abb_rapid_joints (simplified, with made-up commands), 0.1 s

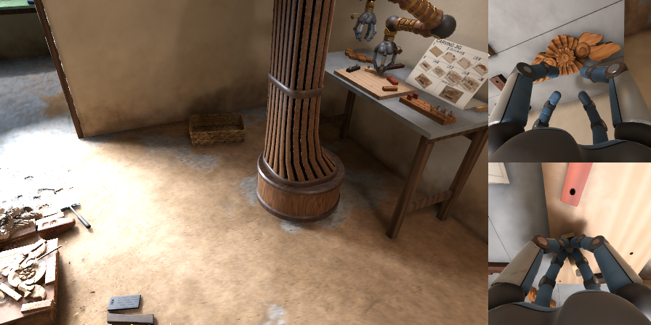R joints 25 61 -105 102 58 -83 -53, 535 37 62, 0 0 -100, -72 69 0, 11, tips 0 -15 178, 15 0 179, 0 15 179, -15 -1 178. L joints 64 65 -91 90 65 -89 -37, 686 435 142, 0 0 -100, -44 90 0, 62, tips 0 41 179, 41 0 179, 0 -41 179, -41 0 178. Torso joints 464. Base. Camera -1059 -1568 808, 31 75 -58, 93 -37 1
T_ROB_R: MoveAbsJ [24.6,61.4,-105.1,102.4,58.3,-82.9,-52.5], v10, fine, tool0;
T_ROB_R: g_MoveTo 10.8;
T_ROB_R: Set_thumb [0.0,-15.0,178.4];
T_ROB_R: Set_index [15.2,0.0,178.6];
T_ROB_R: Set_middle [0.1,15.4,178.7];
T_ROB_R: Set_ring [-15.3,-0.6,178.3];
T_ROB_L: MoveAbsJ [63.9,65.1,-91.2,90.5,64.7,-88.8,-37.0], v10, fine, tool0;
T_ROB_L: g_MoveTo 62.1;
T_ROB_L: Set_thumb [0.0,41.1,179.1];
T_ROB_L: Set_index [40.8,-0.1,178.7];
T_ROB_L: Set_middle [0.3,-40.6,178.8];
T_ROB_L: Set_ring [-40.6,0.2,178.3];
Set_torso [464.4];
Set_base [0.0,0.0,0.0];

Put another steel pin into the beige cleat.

T_ROB_R: MoveAbsJ [24.6,61.4,-105.2,102.4,58.2,-82.8,-52.5], v10, fine, tool0;
T_ROB_R: g_MoveTo 0.0;
T_ROB_R: Set_thumb [0.0,-14.0,177.4];
T_ROB_R: Set_index [13.2,0.0,177.6];
T_ROB_R: Set_middle [0.1,13.4,177.7];
T_ROB_R: Set_ring [-13.2,-0.6,177.3];
T_ROB_L: g_MoveTo 62.2;
T_ROB_L: Set_thumb [0.0,41.2,179.1];
T_ROB_L: Set_index [40.9,-0.1,178.6];
T_ROB_L: Set_middle [0.9,-41.0,178.8];
T_ROB_L: Set_ring [-40.3,0.3,178.2];
